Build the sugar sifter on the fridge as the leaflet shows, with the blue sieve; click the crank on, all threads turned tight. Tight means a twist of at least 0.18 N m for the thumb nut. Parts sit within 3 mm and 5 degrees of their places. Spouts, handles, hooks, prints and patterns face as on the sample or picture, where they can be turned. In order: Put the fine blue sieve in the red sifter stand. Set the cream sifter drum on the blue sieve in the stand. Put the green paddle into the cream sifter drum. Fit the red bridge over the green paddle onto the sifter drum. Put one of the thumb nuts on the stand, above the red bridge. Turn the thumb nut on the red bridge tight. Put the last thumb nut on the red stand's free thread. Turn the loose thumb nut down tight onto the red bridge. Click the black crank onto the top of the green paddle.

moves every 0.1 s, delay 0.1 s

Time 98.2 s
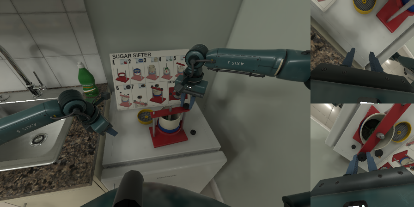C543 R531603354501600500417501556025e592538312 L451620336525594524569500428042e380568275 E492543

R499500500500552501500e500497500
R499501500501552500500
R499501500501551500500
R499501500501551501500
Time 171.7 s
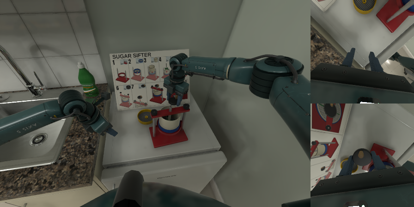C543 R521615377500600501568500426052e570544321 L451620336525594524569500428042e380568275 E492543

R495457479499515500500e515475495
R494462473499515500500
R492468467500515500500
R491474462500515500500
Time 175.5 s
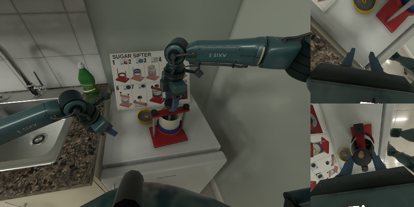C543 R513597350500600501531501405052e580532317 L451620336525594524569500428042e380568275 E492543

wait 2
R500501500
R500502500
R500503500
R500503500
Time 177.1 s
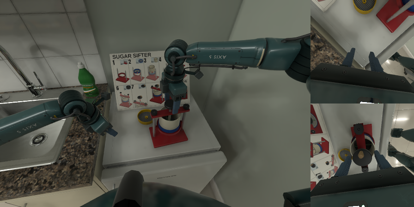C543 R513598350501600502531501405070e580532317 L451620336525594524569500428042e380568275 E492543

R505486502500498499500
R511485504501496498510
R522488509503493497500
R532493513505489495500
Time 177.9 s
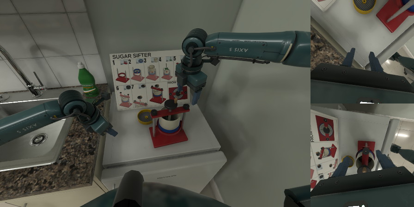C543 R532592357509599511551505414080e591529311 L451620336525594524569500428042e380568275 E492543

R541502517505487492500
R536501515504488492500
R526501511503491494500
R516500507502495496500
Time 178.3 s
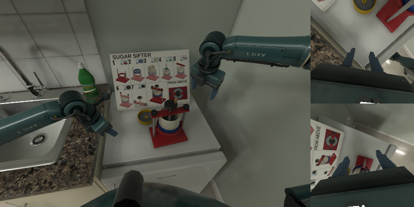C543 R552593365518596521569503428080e600530305 L451620336525594524569500428042e380568275 E492543

R508500503501498498500
hold
hold
hold
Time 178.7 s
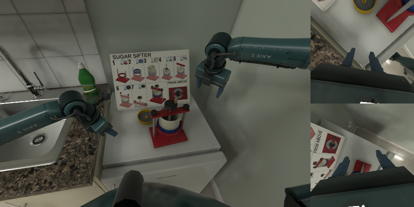C543 R555593366520595523572502430080e601530305 L451620336525594524569500428042e380568275 E492543

hold
hold
R499500500
hold
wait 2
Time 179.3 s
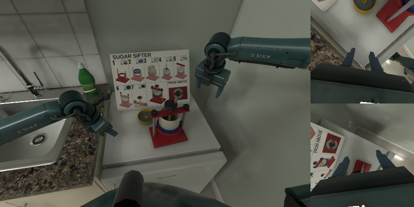C543 R555593366520595523572502430080e600530305 L451620336525594524569500428042e380568275 E492543

hold
hold
hold
hold
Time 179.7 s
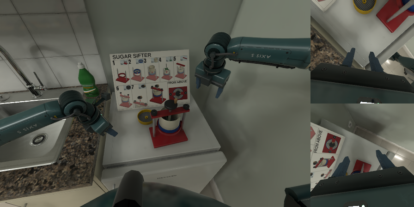C543 R555593366520595523571502430080e600530305 L451620336525594524569500428042e380568275 E492543

hold
hold
hold
hold
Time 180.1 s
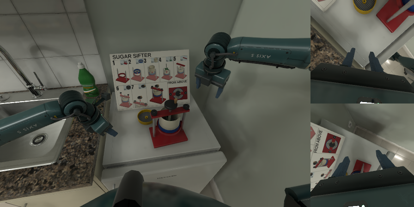C543 R555593366520595523571502430080e600530305 L451620336525594524569500428042e380568275 E492543

done
